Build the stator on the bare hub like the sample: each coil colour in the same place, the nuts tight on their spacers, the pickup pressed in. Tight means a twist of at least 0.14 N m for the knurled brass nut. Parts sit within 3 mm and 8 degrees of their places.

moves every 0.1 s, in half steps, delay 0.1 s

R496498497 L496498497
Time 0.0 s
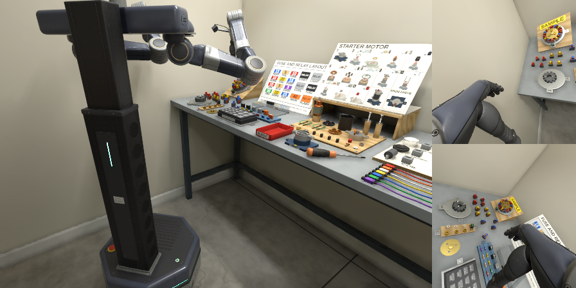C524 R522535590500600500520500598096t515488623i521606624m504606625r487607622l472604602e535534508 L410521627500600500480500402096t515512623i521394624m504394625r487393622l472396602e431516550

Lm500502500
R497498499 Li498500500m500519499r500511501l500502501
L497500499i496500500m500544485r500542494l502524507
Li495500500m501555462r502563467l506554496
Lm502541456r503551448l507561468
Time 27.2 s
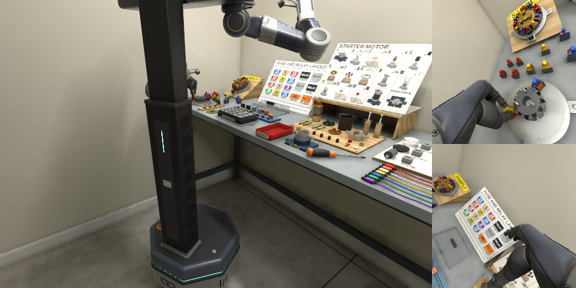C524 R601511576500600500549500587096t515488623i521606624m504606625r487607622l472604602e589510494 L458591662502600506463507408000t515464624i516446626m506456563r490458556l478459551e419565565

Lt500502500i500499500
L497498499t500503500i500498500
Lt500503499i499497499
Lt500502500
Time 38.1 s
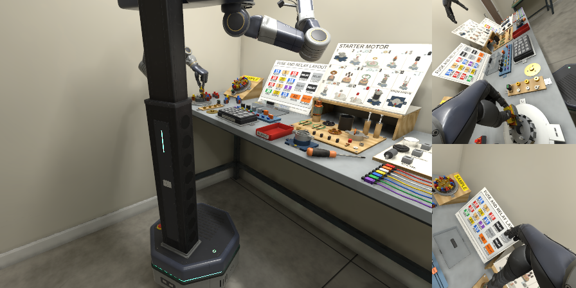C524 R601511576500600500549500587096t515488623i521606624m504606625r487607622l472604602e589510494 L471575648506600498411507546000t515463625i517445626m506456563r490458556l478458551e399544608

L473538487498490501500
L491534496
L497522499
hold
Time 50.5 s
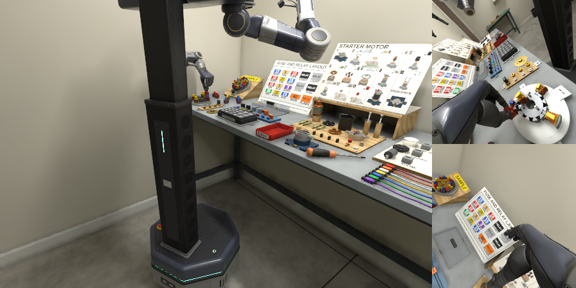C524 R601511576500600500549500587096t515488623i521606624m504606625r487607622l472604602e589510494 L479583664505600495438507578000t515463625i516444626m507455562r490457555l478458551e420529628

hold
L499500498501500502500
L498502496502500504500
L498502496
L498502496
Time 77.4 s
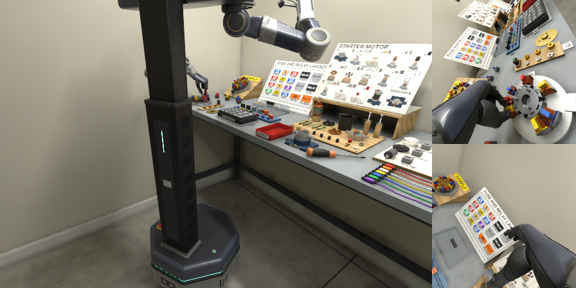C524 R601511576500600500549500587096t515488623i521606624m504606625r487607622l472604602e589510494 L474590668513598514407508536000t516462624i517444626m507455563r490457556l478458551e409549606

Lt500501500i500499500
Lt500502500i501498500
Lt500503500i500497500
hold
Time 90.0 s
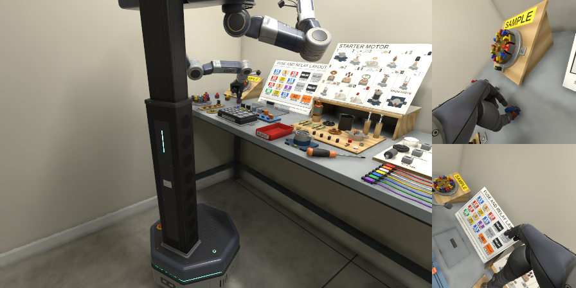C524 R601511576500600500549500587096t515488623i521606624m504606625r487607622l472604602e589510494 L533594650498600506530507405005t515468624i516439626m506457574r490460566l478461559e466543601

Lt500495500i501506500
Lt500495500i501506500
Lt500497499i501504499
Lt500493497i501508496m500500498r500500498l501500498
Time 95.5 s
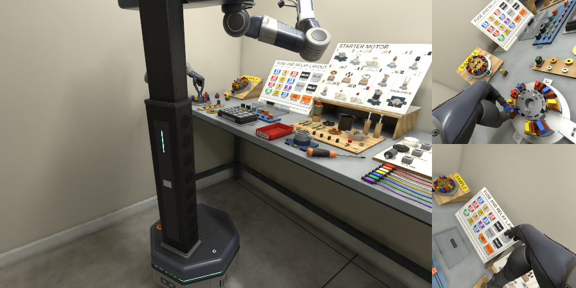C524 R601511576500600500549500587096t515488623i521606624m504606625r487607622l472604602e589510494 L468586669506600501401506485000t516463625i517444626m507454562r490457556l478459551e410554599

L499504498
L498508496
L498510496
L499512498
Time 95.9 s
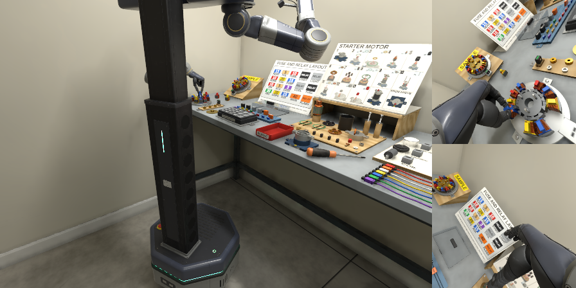C524 R601511576500600500549500587096t515488623i521606624m504606625r487607622l472604602e589510494 L468587669506600501401506485000t516463625i517444626m507454562r490457556l478459551e410554599

L499510498
L499508498
hold
hold
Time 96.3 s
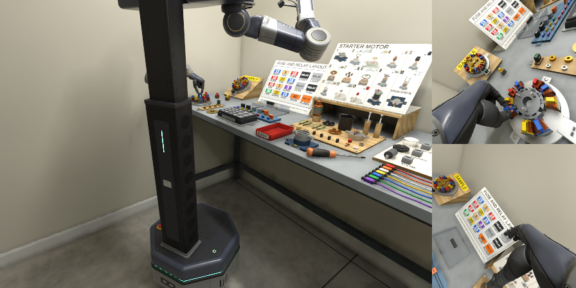C524 R601511576500600500549500587096t515488623i521606624m504606625r487607622l472604602e589510494 L468590669506600501401506485000t516463625i517444626m507454562r490457556l478459551e411555598

hold
Lt501494498i500506498
Lt500499500i500501500
Lt500501500i500499500
Lt500502500i500498500
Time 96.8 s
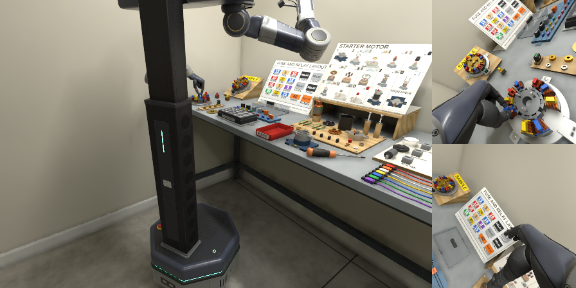C524 R601511576500600500549500587096t515488623i521606624m504606625r487607622l472604602e589510494 L468590669506600501401506485000t516463625i516444626m507454562r490457556l478459551e411555598

Lt501503500i500497500
Li500497500
Lt500502500i500497500m500500502r500501501l500501501
Lt499500500m500503504r500500503l501502503
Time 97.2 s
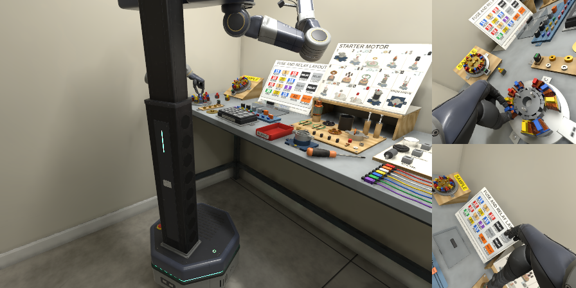C524 R601511576500600500549500587096t515488623i521606624m504606625r487607622l472604602e589510494 L468590669506600501401506485004t516466625i516441626m507454562r490457556l478459551e411555598

Li499499499m500501504r500502506l501502505
Li499500499m500501507r500501503
L499494498t500505500i499495500m500500505r500503504
L497480499i499495500m500500503r500502504l500500502
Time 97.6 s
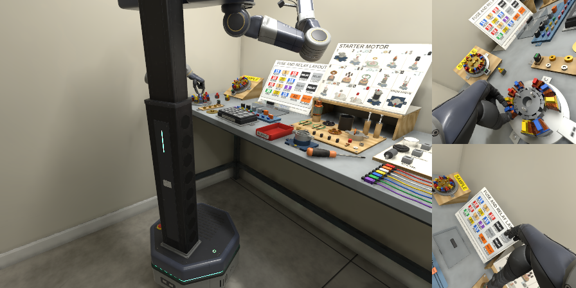C524 R601511576500600500549500587096t515488623i521606624m504606625r487607622l472604602e589510494 L468590669506600501401506485004t515467625i516440626m507456566r490458560l479461555e411555598

L504464503500494500500m500500502
L521456514500476500500m500500502l500500502
L537462524500460500500r500499501l500500502
L550480533502446499500m499500502r500499501
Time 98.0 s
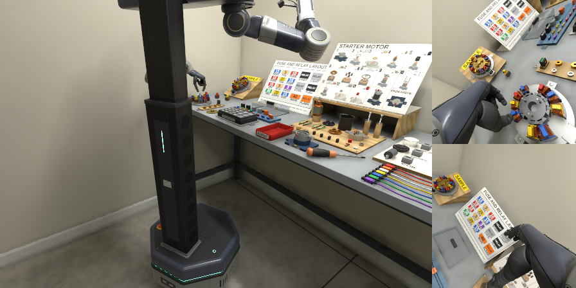C524 R601511576500600500549500587096t515488623i521606624m504606625r487607622l472604602e589510494 L470584671506600501403506477011t515471625i515435625m507456572r490461565l478461558e411554599

L558496540502440499500
L565506546502442499500r500500501
L567512549502450499500m500500501
L566518547502466499500
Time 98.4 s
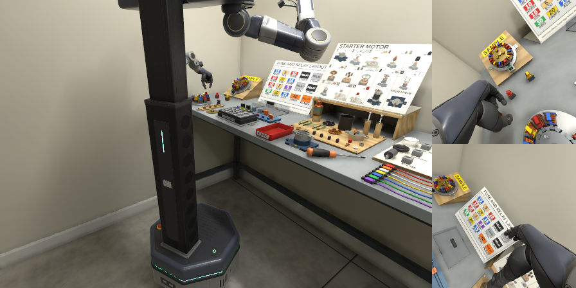C524 R601511576500600500549500587096t515488623i521606624m504606625r487607622l472604602e589510494 L483582680505600504421507439011t515472625i515435625m506457574r490460566l478461559e418554602

L559522542502478499500
L542518530502488499500
L524512517
L510506506500498500500
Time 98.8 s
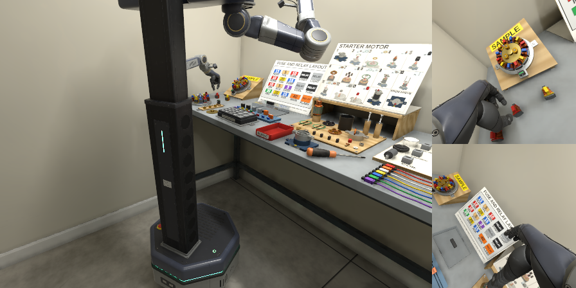C524 R601511576500600500549500587096t515488623i521606624m504606625r487607622l472604602e589510494 L496586689505600505434507425011t515472625i515434625m506457574r490460566l478461559e426550609

hold
L497498499
hold
hold
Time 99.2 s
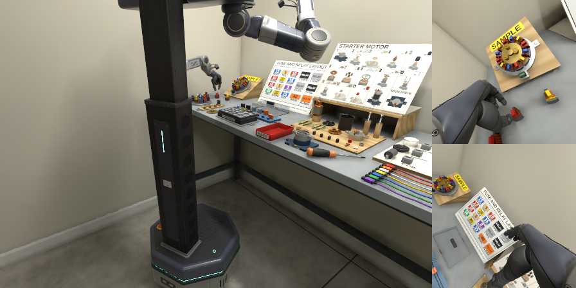C524 R601511576500600500549500587096t515488623i521606624m504606625r487607622l472604602e589510494 L497586690505600505435507425011t515472625i515434625m506457574r490460566l478461559e427549610

hold
L497500499
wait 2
L496514497
L496530497501498502500
L498534496e498502496
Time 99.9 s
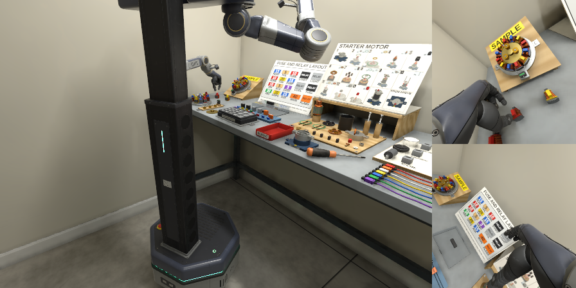C524 R601511576500600500549500587096t515488623i521606624m504606625r487607622l472604602e589510494 L497588690505600505435507425011t515472625i515434625m506457574r490460566l478461559e427550610

L498530496502500499500
L496518500
hold
hold
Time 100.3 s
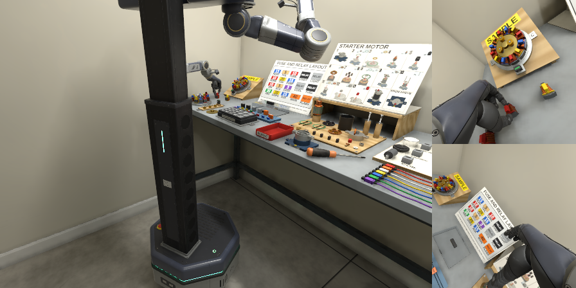C524 R601511576500600500549500587096t515488623i521606624m504606625r487607622l472604602e589510494 L497594690504600506435507424011t515472625i515434625m506457574r490460566l478461559e427551608

L499498498t500494500i501504500
Li501505500
Lt499493499i500505500
Lt500494499i500505500
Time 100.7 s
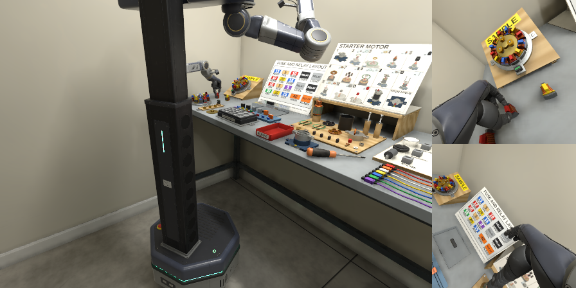C524 R601511576500600500549500587096t515488623i521606624m504606625r487607622l472604602e589510494 L497594690504600506435507424005t515467625i516438626m506457574r490460566l478461559e427551608

Lt500499500
Lt501496499i501505499m500500499r500500499
Lt501491497i501508497m500500497r500500497l501499498
Lt501490497i501508497
L497496499t501489497i502509497m500500497r500500497l501499497
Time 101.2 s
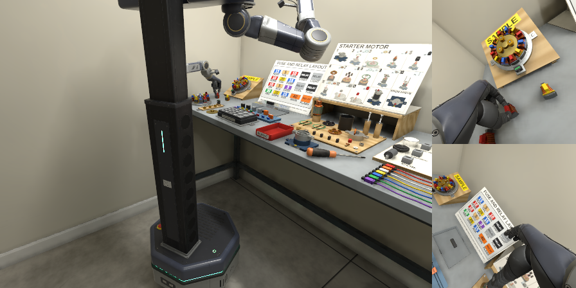C524 R601511576500600500549500587096t515488623i521606624m504606625r487607622l472604602e589510494 L497594690504600506435507424002t515465624i516440626m506456572r490460564l479460558e427551608

L497480499m500500497r500500497
L497460499i501509497m500500497r500500497l500500498
L496430496m500500497r500500497l500500498
L489410487
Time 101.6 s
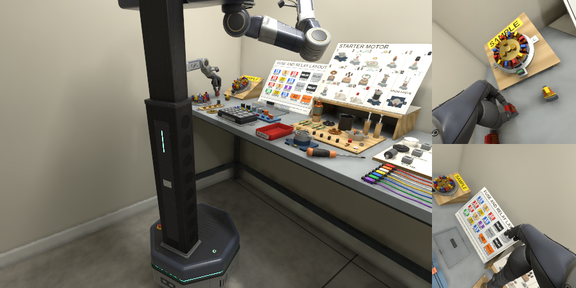C524 R601511576500600500549500587096t515488623i521606624m504606625r487607622l472604602e589510494 L497588690504600506435507424001t515465625i516440626m506456569r490460561l479460555e426550609

L464428464500504500500m500500497r500499497l500499498
L440460438498508501500
L426486423498510501500m500500497r500499498l500499498
L421496419500512500500e463538422
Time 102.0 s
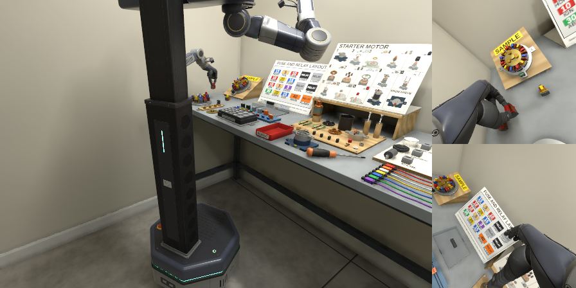C524 R601511576500600500549500587096t515488623i521606624m504606625r487607622l472604602e589510494 L488575680504600506432508427001t515465625i516440625m506456566r490459558l478459553e422553605

L422502416497512499500m500499497r499499499l500499498
L424502415497512499500
L423502418498512501500
L427504420498512501500r500499499
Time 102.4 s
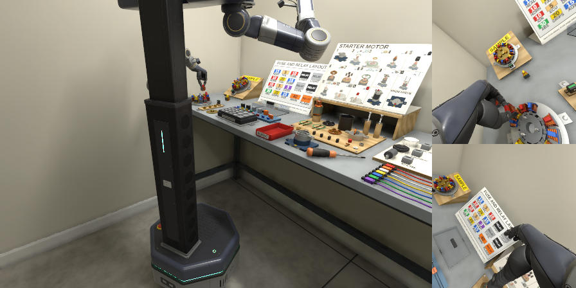C524 R601511576500600500549500587096t515488623i521606624m504606625r487607622l472604602e589510494 L471575662506600506426508433002t515465625i516440625m506455563r490458557l478458551e416561585

L437518433498510501500
L453534450498508501500
L472542471
L490538489
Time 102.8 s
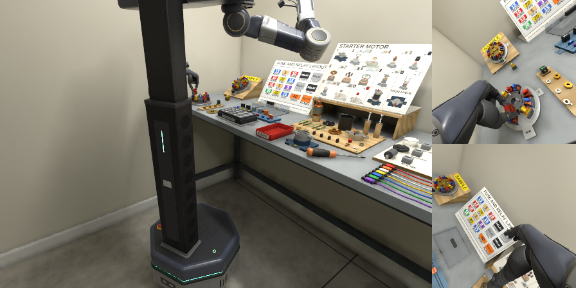C524 R601511576500600500549500587096t515488623i521606624m504606625r487607622l472604602e589510494 L460579650506600505422508437002t515464625i516440625m506455563r490458556l478458551e422565567

L497524499
hold
hold
hold
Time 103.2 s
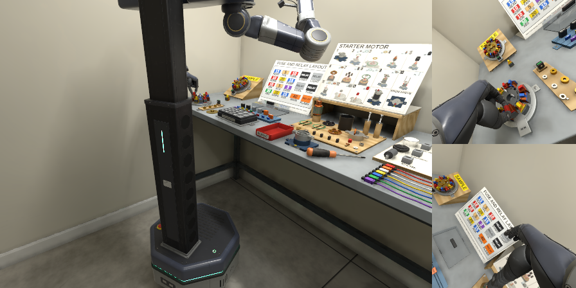C524 R601511576500600500549500587096t515488623i521606624m504606625r487607622l472604602e589510494 L459584649505600505422507438002t515464625i516440625m506455563r490458556l478458551e425565563

L499500498500502500500
L496502497500504500500
L496504497500504500500
L497504499
L497504499
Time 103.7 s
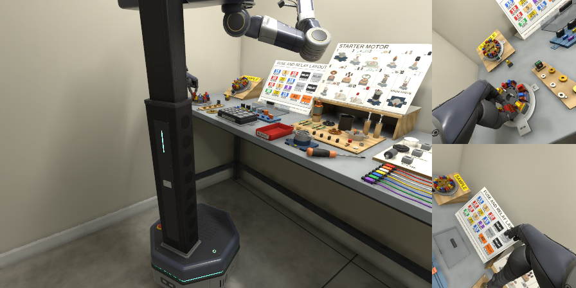C524 R601511576500600500549500587096t515488623i521606624m504606625r487607622l472604602e589510494 L459585649505600504421507439002t515464625i516440625m506455563r490458556l478458551e424565563

L499504498
L499506498
L497508499
L497510499
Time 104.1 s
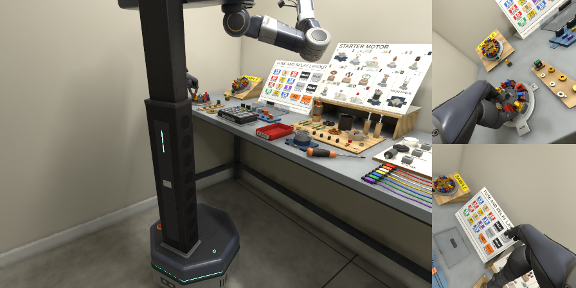C524 R601511576500600500549500587096t515488623i521606624m504606625r487607622l472604602e589510494 L459586649505600504421507440002t515464625i516440625m506455563r490458556l478458551e425565562

L497510499
L497510499
L497510499
L499510498
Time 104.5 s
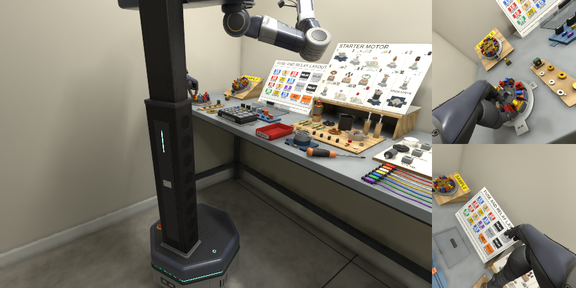C524 R601511576500600500549500587096t515488623i521606624m504606625r487607622l472604602e589510494 L459589649505600504421507440002t515464625i516440625m506455563r490458556l478458551e425565562

L499510498
L497506499t500491497i502510497r500499500
hold
hold
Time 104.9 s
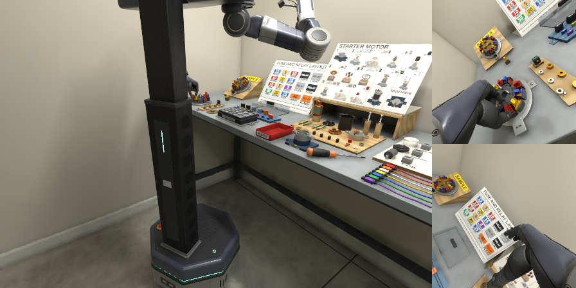C524 R601511576500600500549500587096t515488623i521606624m504606625r487607622l472604602e589510494 L459591649505600504421507440002t515465625i516440625m506455563r490457556l478458551e426565561

Lt500492498i501508498
Lt500497499i500503499
Lt500501500i500499500
Lt500502500i500498500
